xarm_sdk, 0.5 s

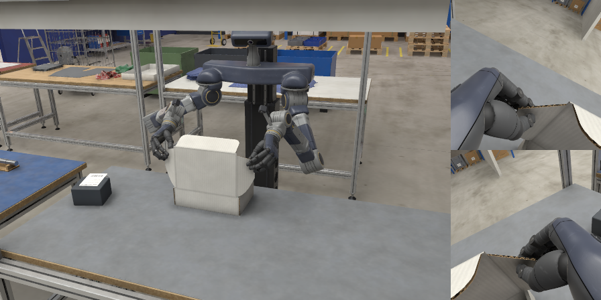R 613 -162 205, 52 63 -58, 77 -63 0, 0, tips 14 39 123, 20 51 125, 4 54 125, -12 58 121, -28 50 110. L 608 167 204, 54 -61 -58, -75 -66 0, 0, tips 14 -40 123, 22 -51 126, 5 -56 126, -13 -61 121, -28 -49 110. Base. Camera 1872 579 793, -86 -34 -37, -36 93 -3
right.set_servo_cartesian([613.5, -161.7, 205.3, 179.7, -54.6, 50.8])
right.set_gripper_position(0)
right.move_thumb(14.3, 38.9, 122.9)
right.move_index(20.3, 51.0, 124.6)
right.move_middle(3.7, 54.2, 125.0)
right.move_ring(-12.5, 58.3, 121.4)
right.move_little(-27.8, 50.2, 109.5)
left.set_servo_cartesian([608.4, 166.8, 204.0, 179.6, -54.6, -48.4])
left.set_gripper_position(0)
left.move_thumb(14.3, -40.0, 123.2)
left.move_index(21.9, -51.3, 126.0)
left.move_middle(4.6, -55.5, 125.6)
left.move_ring(-12.6, -60.5, 121.1)
left.move_little(-27.8, -49.3, 109.6)
base.move(0.0, 0.0, 0.0)

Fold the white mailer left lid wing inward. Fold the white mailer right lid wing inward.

right.set_servo_cartesian([592.5, -120.3, 205.4, 179.8, -51.7, 33.4])
right.move_thumb(16.9, 51.6, 118.2)
right.move_index(20.3, 42.0, 120.6)
right.move_middle(3.9, 49.7, 123.0)
right.move_ring(-12.0, 56.4, 120.8)
right.move_little(-27.6, 51.0, 109.5)
left.set_servo_cartesian([588.9, 124.1, 203.7, 180.4, -52.0, -32.0])
left.move_thumb(17.1, -51.9, 119.4)
left.move_index(19.6, -39.8, 121.4)
left.move_middle(4.3, -50.8, 123.7)
left.move_ring(-12.5, -60.1, 120.7)
left.move_little(-27.8, -49.9, 109.6)
base.move(0.0, 0.2, 0.0)
